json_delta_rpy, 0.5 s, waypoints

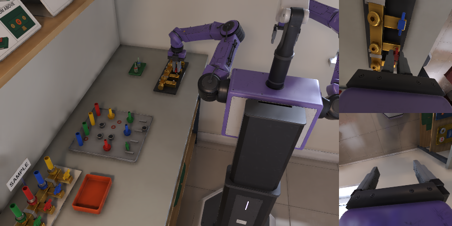R 544 -60 291, 0 0 -100, 0 100 0, 94. L 456 483 88, 0 1 -100, -2 -100 -1, 14. Base. Camera -910 156 1046, 71 19 -68, 26 -97 -1

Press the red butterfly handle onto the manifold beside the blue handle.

{"right": {"position": {"x": 0.2, "y": 0.4, "z": -0.1}}, "left": {"position": {"x": -0.2, "y": 0.1, "z": -21.7}, "rotation": {"roll": 0.1, "pitch": 0.0, "yaw": 0.0}, "grip": 0.00}, "base": {"forward": 0.1, "left": 0.0, "turn_left": 0.0}}
